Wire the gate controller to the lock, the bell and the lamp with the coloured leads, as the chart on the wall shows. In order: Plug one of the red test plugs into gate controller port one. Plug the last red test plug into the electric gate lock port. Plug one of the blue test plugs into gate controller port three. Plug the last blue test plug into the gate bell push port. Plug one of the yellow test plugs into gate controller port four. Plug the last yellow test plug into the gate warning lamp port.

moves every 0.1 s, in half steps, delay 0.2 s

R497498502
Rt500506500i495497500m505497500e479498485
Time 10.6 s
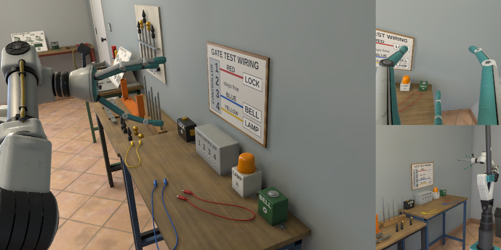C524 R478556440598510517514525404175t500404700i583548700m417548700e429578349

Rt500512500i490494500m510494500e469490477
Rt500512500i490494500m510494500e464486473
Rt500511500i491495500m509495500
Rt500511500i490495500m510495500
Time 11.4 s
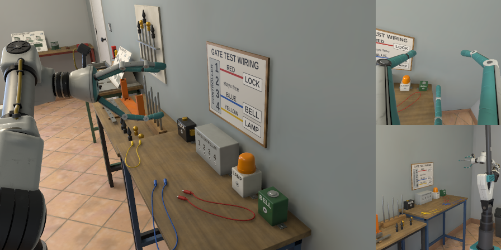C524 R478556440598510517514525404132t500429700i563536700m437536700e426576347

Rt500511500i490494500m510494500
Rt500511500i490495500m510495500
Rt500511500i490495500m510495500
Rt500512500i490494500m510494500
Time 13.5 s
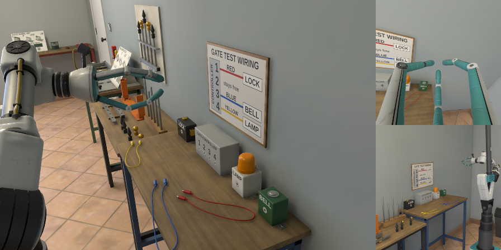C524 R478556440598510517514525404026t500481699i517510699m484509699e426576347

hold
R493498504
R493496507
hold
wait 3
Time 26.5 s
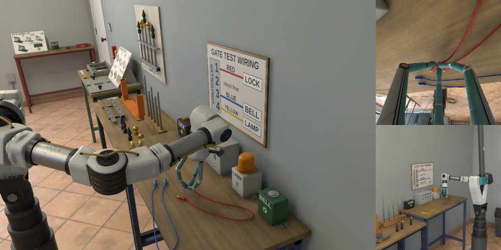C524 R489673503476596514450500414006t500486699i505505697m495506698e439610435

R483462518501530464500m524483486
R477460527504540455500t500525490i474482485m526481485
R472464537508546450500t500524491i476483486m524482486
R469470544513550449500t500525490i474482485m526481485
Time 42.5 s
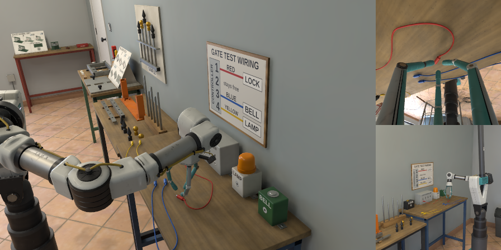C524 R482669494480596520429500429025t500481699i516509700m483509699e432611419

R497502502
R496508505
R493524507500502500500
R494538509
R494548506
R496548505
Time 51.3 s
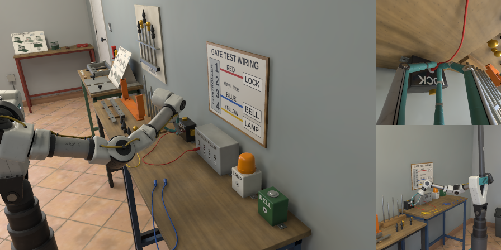C524 R474671623511581557448456573004t500488698i503505697m496506697e429632503

R504498507
R505498504
hold
hold
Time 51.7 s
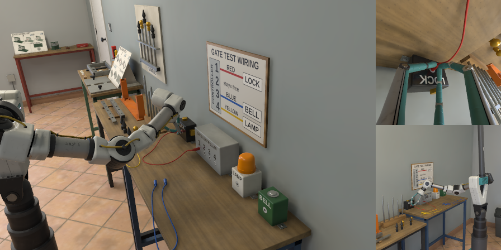C524 R475671624513581558448456573004t500488698i503505697m496506697e429632503

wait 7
R502498503
R498498501500500500500i466477478m535476477
Rt500523491i476483486m525482485
Rt500506498i497495497m505494496
Rt500494501i512503502m490503501
Rt500492502i513504503m487504502
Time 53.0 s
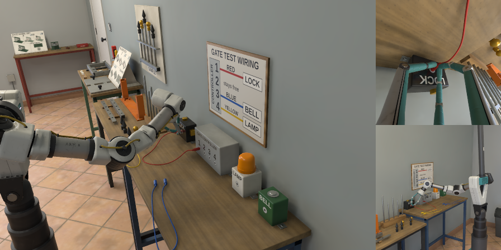C524 R474671623513581558448456573004t500488698i503505697m496506698e429633502

Rt500493502i513504503m486504503
R496498500i511503502m492503502
Rt500500501i510503502m491503502
Rt500501500i509502502
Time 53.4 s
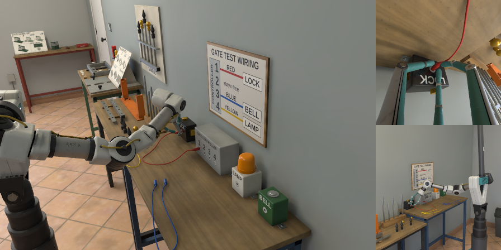C524 R475671624513581558448456573019t500480700i511508698m488508698e429633502

Rm491502502
hold
R494496499m492502501
R492490495i502499500m492501501
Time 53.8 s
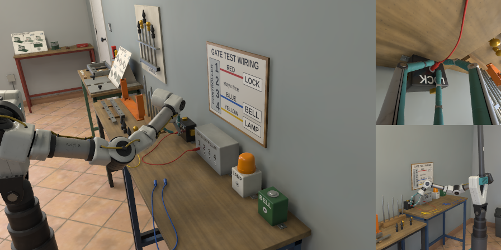C524 R474671624513580558448456573027t500480700i519511700m485510699e429633502

R484480482499500498500i501499500
R475468464497498495500i500499500
R466462436492490479500i499499500m503499500
R463460412487482461500i498499499m505499499
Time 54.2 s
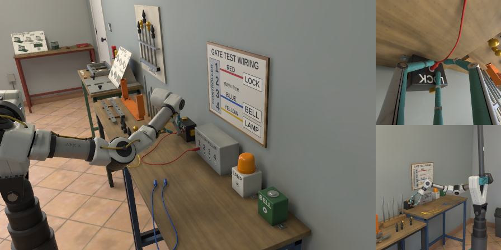C524 R474669623513580558448456573032t500481700i520511700m478511700e429633501

R465466389482476445500i497499499m505499499
R465472375479474437500
R470480367476472437500i498500500
R473484365474472441500
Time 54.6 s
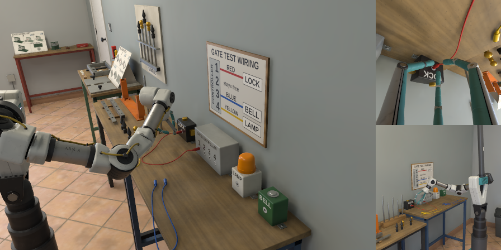C524 R469663609524580555435471571028t500481700i519510700m482510700e433635487

R480488365470470446500
R483492366466470455500
R488496366463468464500
R490496366461466475500e504450384
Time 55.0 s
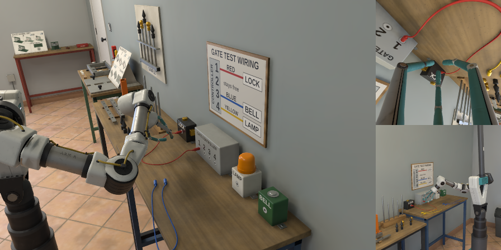C524 R466660586544575550421507560027t500481700i517510699m483510700e437633465

R495498366459462491500
R498500366457458504500
R502504366460454519500
R506508368460452530500
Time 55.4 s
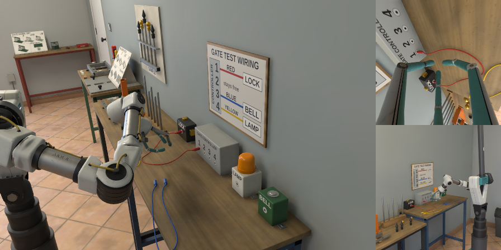C524 R465660562548576543414532539027t500481700i517510699m483510700e437626445

R510512375467450540500
R510518386473450546500
R510524408481456545500
R506530432487466539500
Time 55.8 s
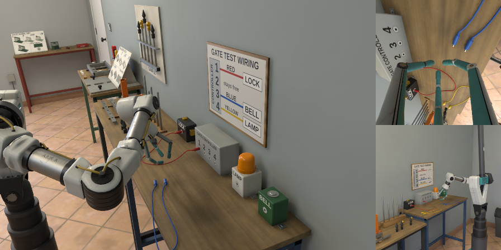C524 R464662539526591534403525507027t500480700i517510699m483510700e435619429

R503526460493478526500
R500520481496490512500
hold
hold
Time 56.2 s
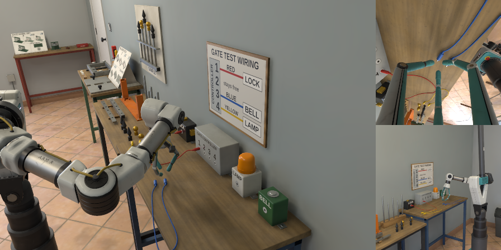C524 R464668525497596528401501484027t500480700i517510699m483510700e433618425

hold
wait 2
R498502501
R500510500
R499526498500502500500
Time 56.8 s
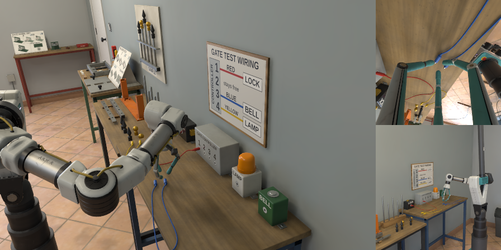C524 R464669524495596527402500483027t500480700i517510699m483510700e433619425

R501538497500504500500
R499548498
R500548500
R498536501
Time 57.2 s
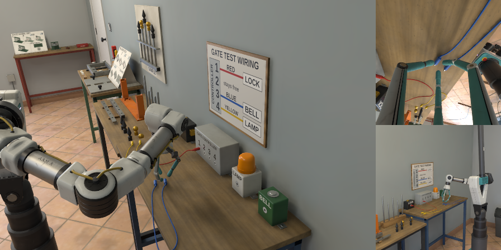C524 R465673523495596527401500483027t500480700i517510699m483510700e432620424

R498522501
hold
Ri503501502
Rt500506500i500499502m505497500
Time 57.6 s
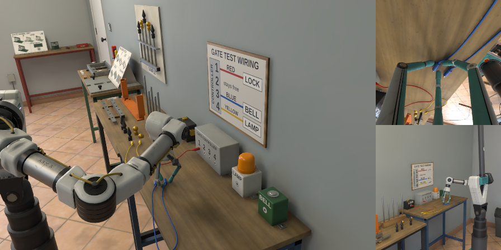C524 R465679523495596527401500484025t500480700i515509698m483510700e431623424

R498508504i500499502
Rt500506500i500499502m505497500
Rt500506500i500499502m501500500
Rt500501500i500498502
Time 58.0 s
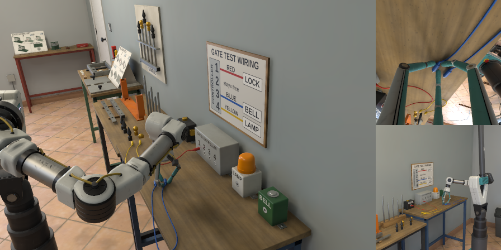C524 R465679523496596527401500484017t500485700i511508697m486508700e431623424

Rt500502499i503500501m501499499
Rt500509496i495495498m510493496
Rt500516494i487491495m518488493
Rt500520493i482487493m523485490
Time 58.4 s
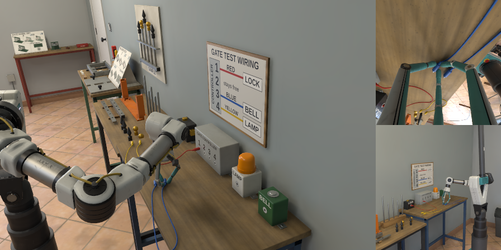C524 R465679523496596527401500484015t500487700i510507698m487509700e431623424

Ri483488493
R497500502m516486492
R497494502
R497484502
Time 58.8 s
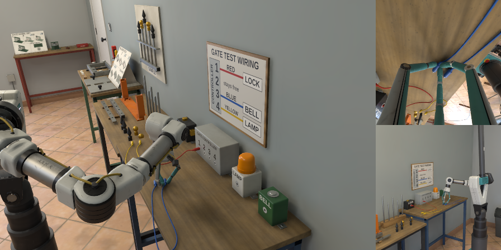C524 R465680523496596527401500484007t500489699i507507697m496508697e431623424

R497474502
R497466502t500513496i491492496m507489496
R498466501
R498472501t500514495
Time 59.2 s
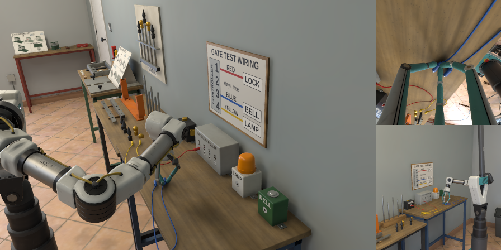C524 R465678523495596527401500484007t500489699i507507697m497508697e431623424

R498478501
R497486502
hold
hold
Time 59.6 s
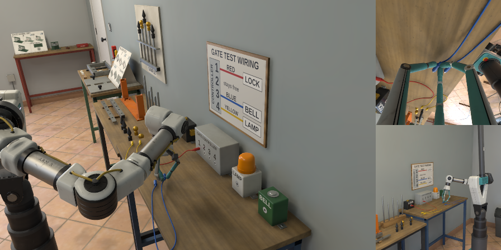C524 R465673523496596527401500484007t500489699i507507697m497508697e432621424

hold
R498492501t500517494i487489494m510487494
R498486501499502498500t500524490i478484489m519482489
R497476502501508490500t500526489i476483487m521481487
R493468504501516480500
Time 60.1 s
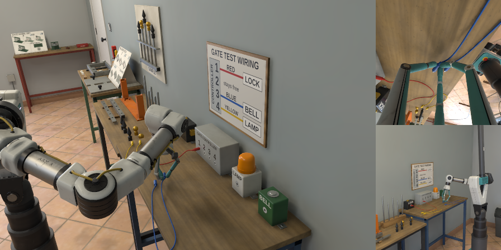C524 R465673523495596527401500484007t500489699i507507697m497508697e432620424

R493460507503528467500m521480487
R496456512505538456500
R502458522512546452500
R509464530519550452500
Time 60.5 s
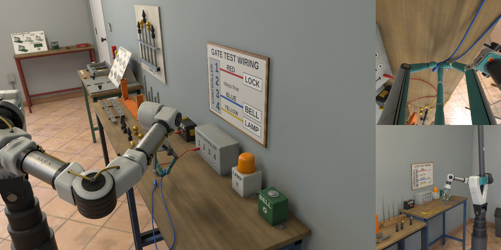C524 R465668524507596528401509492006t500489699i507507697m498508697e432618422

R520476539525552458500
R532488546532554465500
R543500553538556481500i477483487m520479488
R552508555542556495500
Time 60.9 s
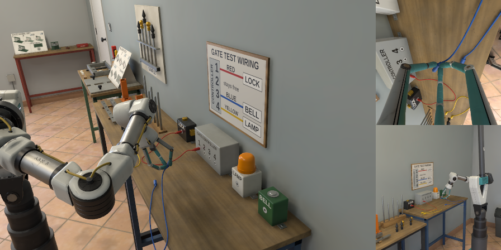C524 R469662528540587529409535522006t500489699i507506697m498508697e431618421

R558516553540556515500e507540545
R560520549536552530500
R561520544527550542500
R559520541521546548500t500527488i475481486m521478486
